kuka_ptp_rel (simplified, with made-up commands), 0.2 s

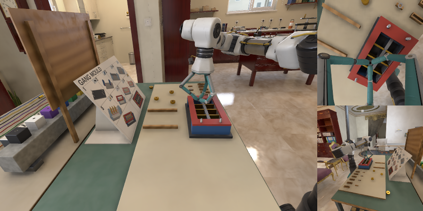R joints 67 83 -44 124 -87 104 51, 383 -347 88, 4 -1 -100, -98 21 -4, 9, tips 0 -10 166, 10 6 167, -10 6 167. Torso joints 256. Base. Camera 606 230 417, -8 -88 -47, -99 12 -6

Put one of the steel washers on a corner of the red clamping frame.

PTP_REL {A1 3.91, A2 -8.32, A3 -3.17, A4 0.71, A5 -1.47, A6 3.09, A7 7.85}
GRIP(0.0)
